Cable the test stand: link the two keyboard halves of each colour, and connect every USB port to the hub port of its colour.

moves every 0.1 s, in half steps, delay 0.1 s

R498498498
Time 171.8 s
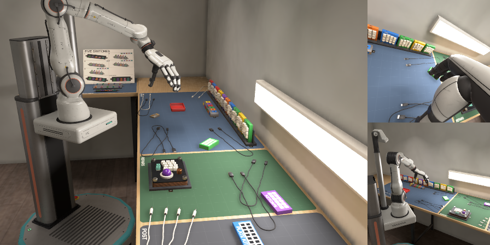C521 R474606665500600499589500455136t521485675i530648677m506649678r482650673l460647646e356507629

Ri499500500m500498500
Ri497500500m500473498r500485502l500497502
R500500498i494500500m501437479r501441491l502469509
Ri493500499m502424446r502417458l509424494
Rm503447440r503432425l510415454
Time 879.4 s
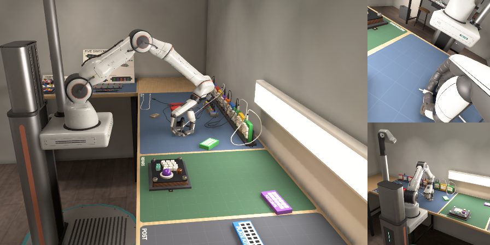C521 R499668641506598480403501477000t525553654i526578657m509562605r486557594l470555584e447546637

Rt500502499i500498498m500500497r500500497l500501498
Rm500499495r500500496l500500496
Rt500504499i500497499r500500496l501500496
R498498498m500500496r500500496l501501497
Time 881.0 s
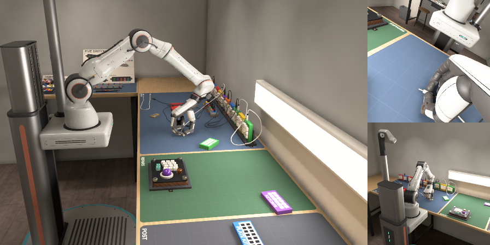C521 R499667641506598480403501477000t524554654i526578657m509562598r486558587l469557579e447545636

R498462502t501504498i501495498m499500501
R499452504500502500500t501505498m500500499r500500499l500500499
R501440508506506497500t501506497i501494497m500500498r500501498l500501498
R507430509513512492500t501507497i501493496m500500497
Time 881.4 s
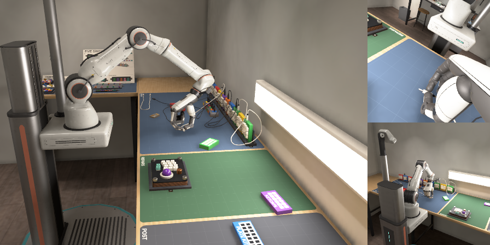C521 R499659642506598480403501478000t525554654i526577657m509562600r486558588l470556580e444542636

R513436506521518487500
R519444506525522487500t501508497i501492496m500500499
R521454503527522487500t501508496
R523460503526522485500t501509496i502491495
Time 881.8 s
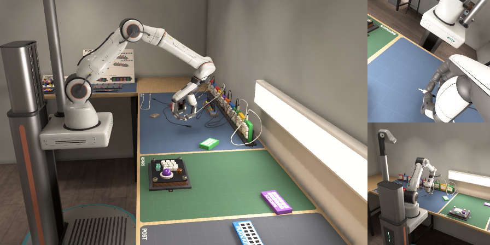C521 R502646645512599492401512490000t525554654i526577657m509562597r486559586l469557578e438532630

R523464503526522485500i502490495m500500499r500500499l501500499
R523466503528522484500t501510495i502490494m500501498r500501498
R524470501528522484500t501511495i502489494r500501498l501501498
R524472501526522485500m500500498r500501498l500501498
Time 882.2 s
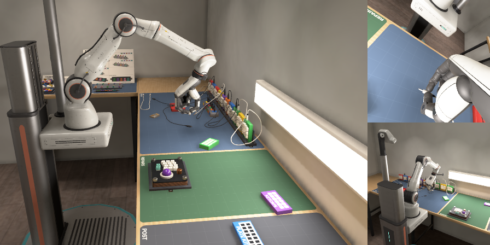C521 R508638647524597509403523510000t525554655i526577657m509562596r486559586l470557577e432526622

R525476503526522485500t501512494i502488493
R525476503526520485500
R526476501526520483500t502513493i503487492l501500500
R526478501526522483500t502514493m500500501l501499501
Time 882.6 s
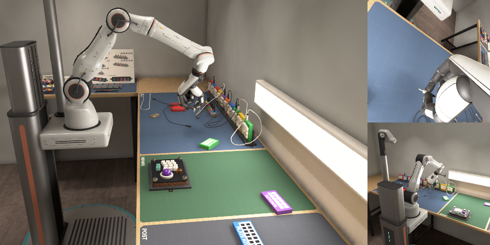C521 R515632648537590522410530531000t525554655i526577657m509562594r486559584l469558576e427521616

R526480501526522485500i503486492r500500501
R526482501526522485500t501515492
R527484503528522484500i502485491
R527482503528522482500
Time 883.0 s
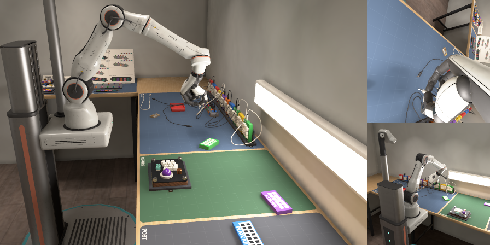C521 R522628649552580531421532552000t525554655i528577657m509562595r486559585l470557577e423519612

R528482500526522483500t502516491i499484490
R529484502526520483500t504517490
R529486502526520483500t507518490i496485490r499500499
R529488502526520485500
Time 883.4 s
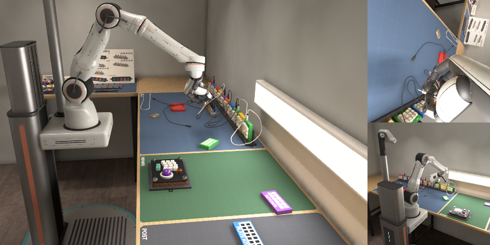C521 R530624650567566535435528570000t522555654i527577658m509562595r486559585l470557577e420517609

R531488502526522485500
R533488504528522482500t506519489i503482487m500500499l500501499
R533490504528522482500
R535492504526520483500t506520489i503481487
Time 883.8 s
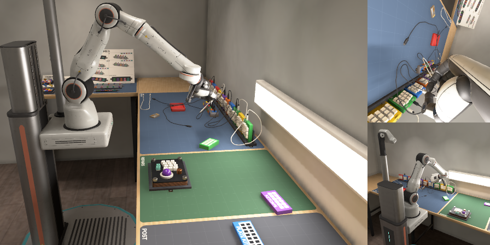C521 R538620651579550535451520585000t523555654i527577658m509562595r486559584l469557576e420517608

R537492503526520483500
R539492505526522483500t507521488i504480486m500501499r500501499
R541494505526522483500
R545498506526522483500t506522487i504479485l501500499
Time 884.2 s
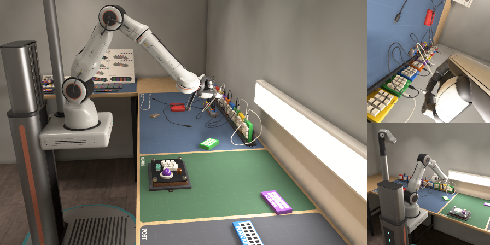C521 R547618651589534529467507594000t524555654i527577657m509563594r486559584l469558576e424520607

R553502505522518483500
R557506507517514488500t503524486i505479485m500500499r500500499
R551510508509506493500
R539508509503502496500t503525485i505477484r500500499
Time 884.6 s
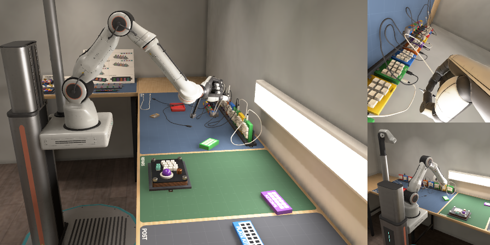C521 R559618652596522520481494598000t527554655i527576657m510563593r486560583l469558575e434526609

R519504506
R502500504
Rt503526484m500500498r500501498l500501499
Rt502522487i504480486m500501497r500501497l500501498
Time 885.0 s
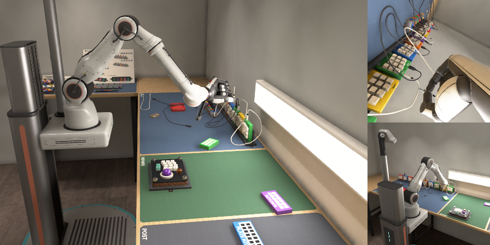C521 R565620653596520519482493598000t527554655i526576657m510563592r486560582l469558575e438529609

Rt502518490i504483489m500501496r500501496l500501497
Rt501514493i503487492r499501497l500501498
R498496502
Ri502487492r500501500
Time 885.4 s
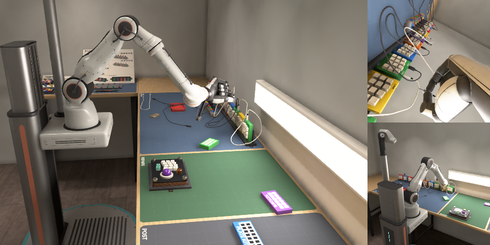C521 R565620653596519519482493598000t527554655i527576657m510564588r486561579l469560572e438529609

hold
hold
hold
hold
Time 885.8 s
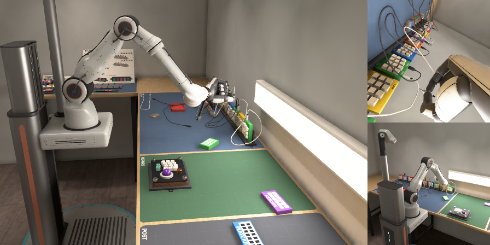C521 R565620653596519519482493598000t526554655i526576657m510564588r486561579l468560571e438529609

hold
hold
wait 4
R498518498496498501500
R498536498492498501500
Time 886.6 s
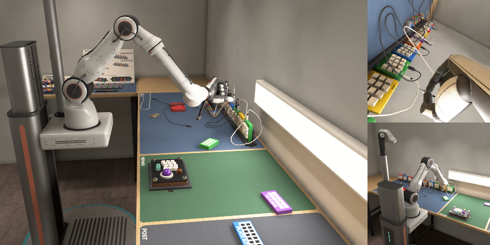C521 R565620653596519519482494598000t526554655i526576657m510564588r486561579l468560571e438529609

R504544499490500503500t502516491i503486491m500500501l501500501
R512542500490500503500
R525532503490500503500
R533520504490500503500t502519489i503483489
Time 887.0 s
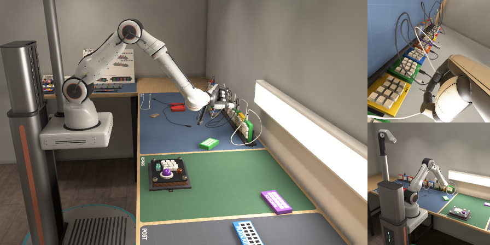C521 R567630653596523519481500598000t526554655i526576657m510564589r486562579l469560572e442533610

R533510504t503522487i505480487
R529506502498500500500t503525485i504478485
R522500501t504528483i504475482
R516498502t503524485i505478485m500500499l500500499
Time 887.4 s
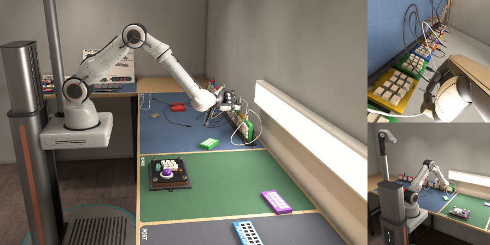C521 R574633654595524518481504598000t526554655i526576657m510564589r486562579l469560572e446537611

Rt502521489i504480488r499501499
R502496498t501517491i503484491m500501498r499501498
Rt501518490i503483489m499500500r500500499
Rt502522488i503479487l501500501
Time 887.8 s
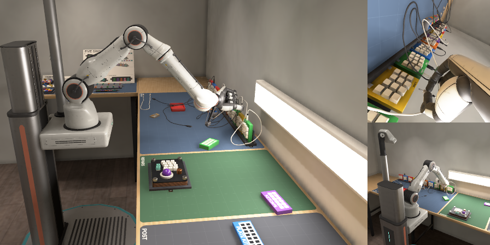C521 R576632655595524518481504598000t526554655i528576657m510565587r485562578l468560571e447539611

Rt502525486i502477485r500500501
Rt503527484i504474482m500500501
Rt505530481i506471479
R498498500t506531480i507470477
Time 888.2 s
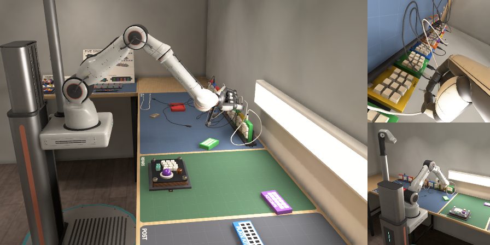C521 R576632655595524518481504598000t524555655i526577658m509564588r486562579l468560572e447539611

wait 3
R498498498
hold
R498504496506500497500
R498510496513500494500
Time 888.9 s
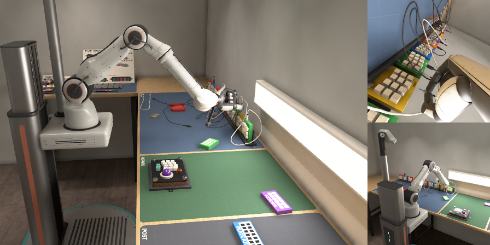C521 R576632655595524518481503598000t524555655i526577658m509564588r486562579l468560572e447539611

R498514496511498495500
R500508498
hold
R498498500
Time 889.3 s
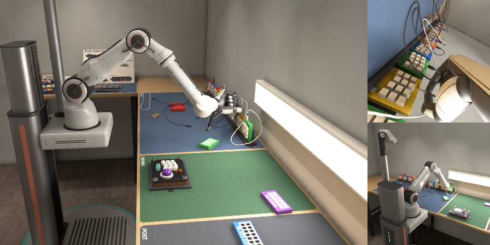C521 R576635654596520520480498598000t524555655i526577658m509564588r486562579l468560572e450542610

R498500500
R500500502
hold
R500500502
hold
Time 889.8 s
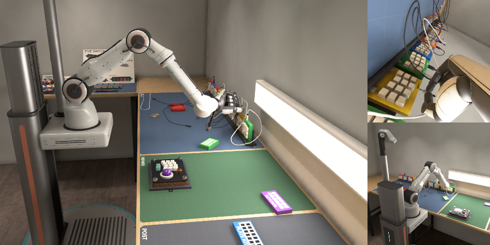C521 R576635654596520520480498598000t524555655i526577658m509564588r486562579l468560572e450543610

R498502500
hold
R498504498
hold
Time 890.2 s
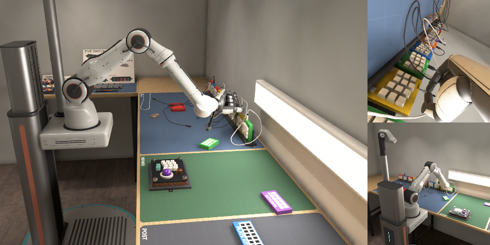C521 R576635655596520520480498598000t524555655i526577658m509564588r486562579l468560572e450543610

hold
R498496500
R498490500
hold
R498492498
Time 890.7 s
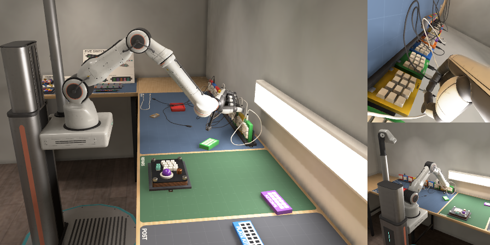C521 R576634655596520520480498598000t524555655i526577658m509564588r486562579l468560572e450542610

R498496498
hold
hold
hold
R498498498
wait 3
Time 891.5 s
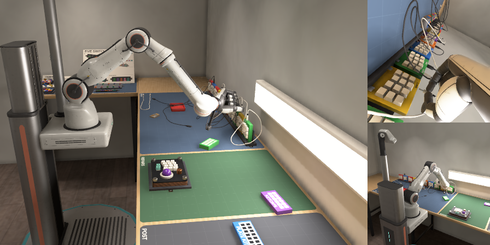C521 R576634654596520520480498598000t524555655i526577658m509564588r486562579l468560572e449542610

R498498500491500509500
R498498500484500518500
R498498498488502514500
R498502498
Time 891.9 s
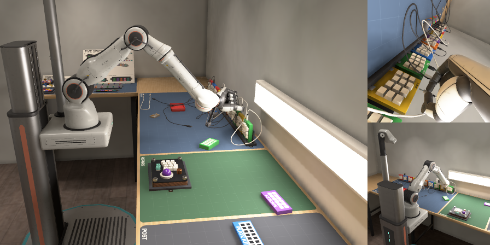C521 R576634654594528518480503598000t524555655i526577658m509564588r486562579l468560572e448540610

R498504498498500502500
hold
R498498500
R500498502
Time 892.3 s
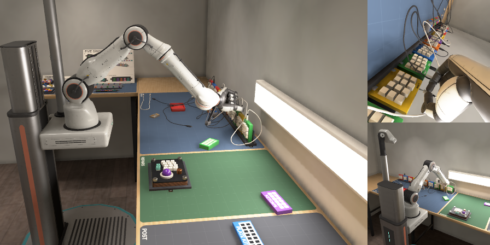C521 R576635654594530517480505598000t524555655i526577658m509564588r486562579l468560572e447539611

hold
R500498500
R498498500
R498500498
R498502498
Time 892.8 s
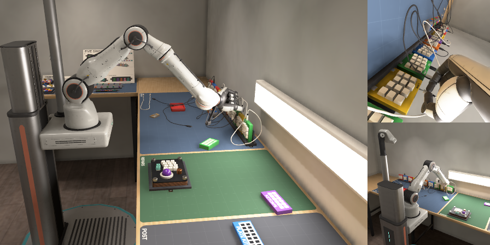C521 R577635655594530517480505598000t524555655i526577658m509564588r486562579l468560572e447539611

R498502498
hold
hold
R498506498
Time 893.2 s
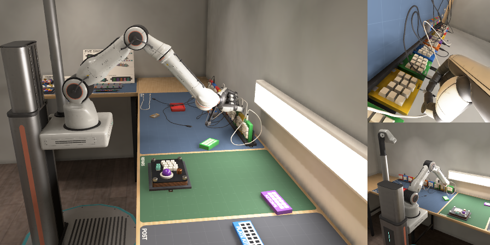C521 R576636655594530517480505598000t524555655i526577658m509564588r486562579l468560572e447539611

R498512498
R498514498
R498518498
R500518498
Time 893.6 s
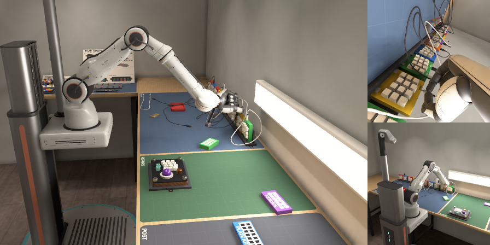C521 R576637655594530517480505598000t524555655i526577658m509564588r486562579l468560572e448540611

R500524498
R500528498
R500530498
R500530498
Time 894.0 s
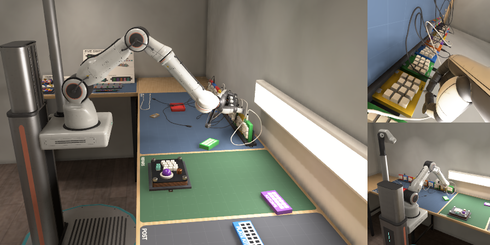C521 R576638655594529518480505598000t521555655i526577658m509564589r486562579l468560572e449541611

hold
hold
hold
R499530496506500501500
R501534496510500503500
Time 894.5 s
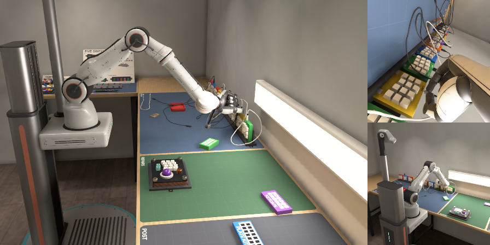C521 R576639655594529518480504598000t520555654i526577658m509564589r486562579l468560572e449541611

R501534496507502507500
R503526496503502508500
R501524496504500503500
R501526496506500497500
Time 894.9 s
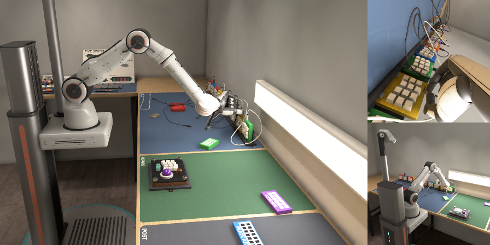C521 R576640654593531519480498598000t519556654i526577658m509564589r486562579l468560572e450543610

R499526496501502492500
R498526498495502491500
R500524500490500499500
R502524500489500507500
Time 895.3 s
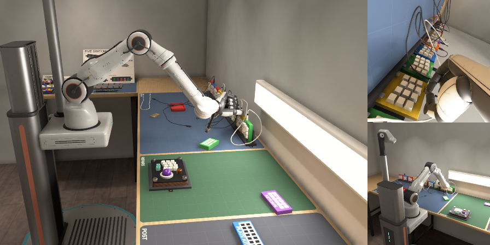C521 R576640654595525519481498598000t519556654i526577658m509564589r486562579l468560572e451544610

R502524498495500507500
R502524498502500504500
hold
hold
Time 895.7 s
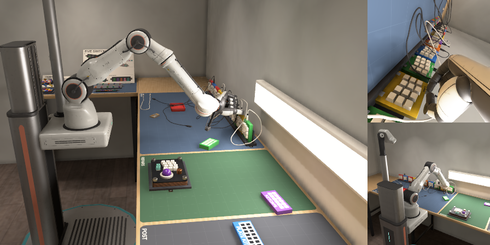C521 R576640654594528519480499598000t519556654i526577658m509564589r486562579l468560572e451543610

R502516498
R502508498
R502502498
R502498498
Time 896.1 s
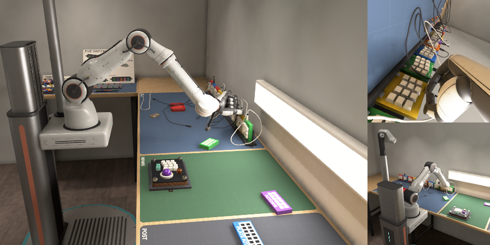C521 R576640654594529519480499598000t519556654i526577658m509564589r486562579l468560572e450543610

R502496498
hold
hold
R500496498
R500494498
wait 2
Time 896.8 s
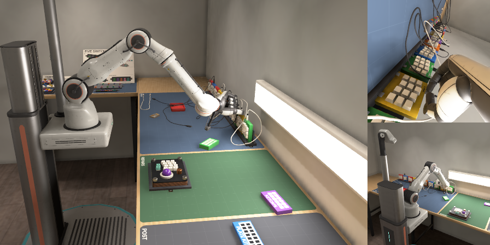C521 R576640654594529519480499598000t520555654i526577658m509564589r486562579l468560572e450543610

R500496498t509528483i506472480m500499502r500499501l501499501
R500498498t507515491i504485489m500497505r500497505l501499502
Rt505500498i500501496m500500509r500496510l502495507
Rt504494500i499507498m500499509r500497511l501497511
R498500498t504493501i499508500
R496500499i499507501m500500503r500499504l500500505
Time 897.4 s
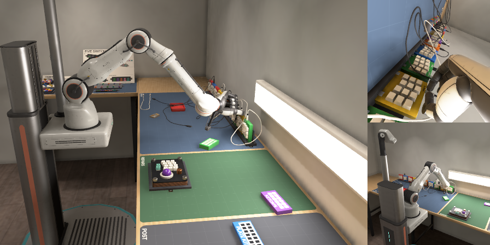C521 R576640654594529519480499598000t524554653i526580655m509562597r486558589l470555580e450543610

R490498499m500500503r500500503
R481494496m500500503r500500502
R471488494m500500503
R465482492t500501500i500498500m500500503
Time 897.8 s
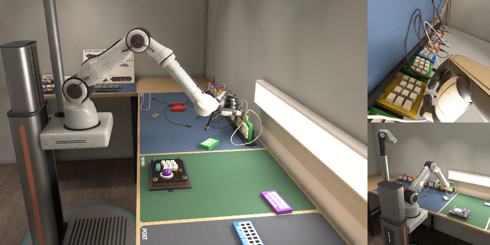C521 R574639654594529519480499598005t525548655i525587656m509562602r486557594l470555584e449541610

R455472492m500500503
R448464490
R465474492
Ri500499500
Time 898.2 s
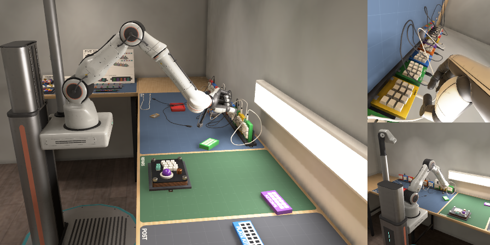C521 R565634652594529519480499598003t525549655i525585657m509561605r486557594l470555585e442534609

hold
hold
R479488497502500502500t500497500i500503500
R461480497502502504500t500496500
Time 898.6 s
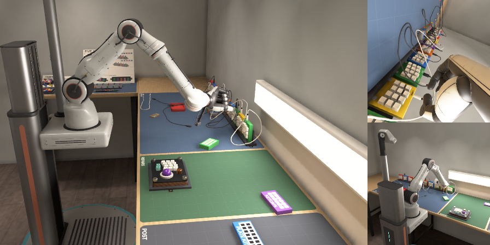C521 R564633652594529519480499598003t525549655i525585657m509562605r486557594l470555585e441533609

R449476498503506510500
R450480502504512520500
R456482506507516525500
R463486507510518529500
